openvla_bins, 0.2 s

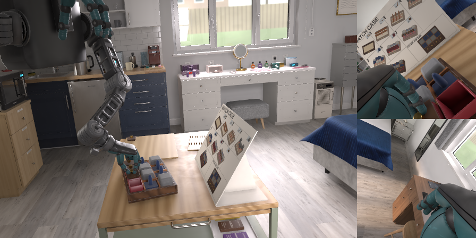R -192 -176 600, 7 96 28, 91 6 -41, 96, tips 15 -12 123, 21 106 124, 4 106 125, -13 107 122. L -183 201 1162, 17 88 44, -95 27 -16, 8, tips 15 -32 124, 24 -53 125, 7 -56 126, -10 -42 59. Base. Camera 590, -7 -96 -28

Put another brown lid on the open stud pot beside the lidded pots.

128 128 128 128 128 128 255 128 128 128 128 128 128 128 128 128 128 128 128 128 131 131 112 126 138 0 128 128 128 128 128 128 128 128 128 128 128 128 128 128 128
